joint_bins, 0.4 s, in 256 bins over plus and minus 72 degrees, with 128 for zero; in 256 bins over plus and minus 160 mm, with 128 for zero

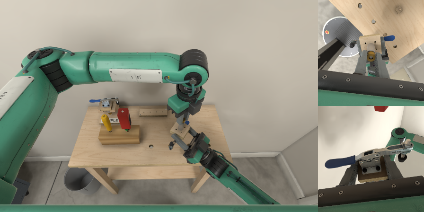R joints -4 34 -38 109 4 39 22, 442 -79 212, 49 71 51, -83 56 1, 56. L joints 85 8 -86 106 -94 95 135, 441 -82 290, -1 0 -100, 61 -79 -1, 17. Torso joints 794. Base. Head 0 50. Camera 132 -1 731, 64 0 -77, 0 -100 0

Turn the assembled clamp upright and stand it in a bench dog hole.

128 128 128 128 128 128 128 106 129 128 127 128 129 127 43 1 128 128 128 128 128 128
